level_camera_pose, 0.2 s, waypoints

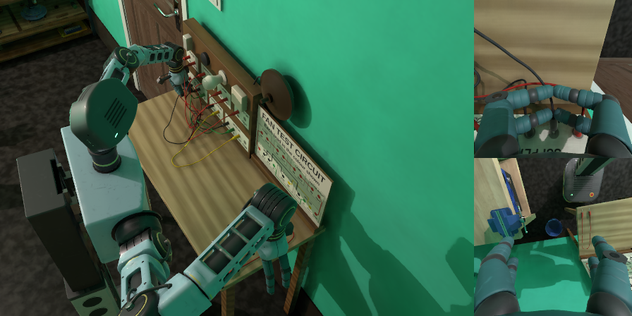R 82 945 480, 0 100 0, -39 0 92, 112, tips 19 -66 131, 19 66 131, -19 66 131, -19 -66 131. L -207 1335 1454, 10 99 6, -53 0 85, 0, tips 19 6 108, 19 -6 108, -19 -8 108, -19 9 109. Base. Camera 1382, 1 77 63, 100 -2 0
R520736370500600500461500592112t500500500i500500500m500500500r500500500 L448834613510599506447500585000t500500500i500500500m500500500r500500500 B500500500

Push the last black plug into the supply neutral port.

L451833615516598510447500585000t500499499i500502499m500503498r500496498
